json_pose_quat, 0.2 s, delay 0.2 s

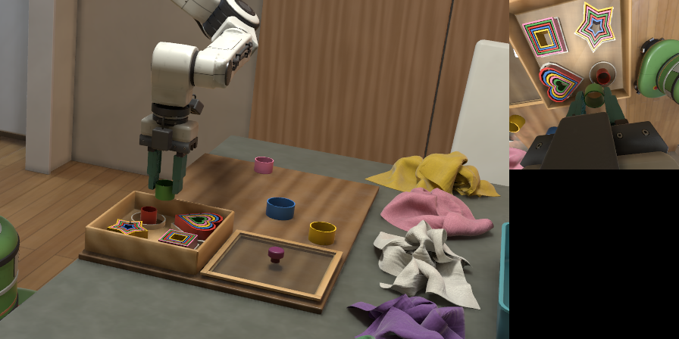R 663 -175 102, 0 1 -100, -99 -16 0, 36. Base. Camera 1384 -1466 643, -37 87 -32, 90 42 11
{"arm": {"position": [0.663, -0.175, 0.102], "rotation": [0.003, -0.762, 0.648, 0.001], "gripper": 0.036}, "base": [0.000, 0.000, 0.000]}

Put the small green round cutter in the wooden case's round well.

{"arm": {"position": [0.643, -0.195, 0.096], "rotation": [0.001, -0.762, 0.648, 0.001], "gripper": 0.033}}
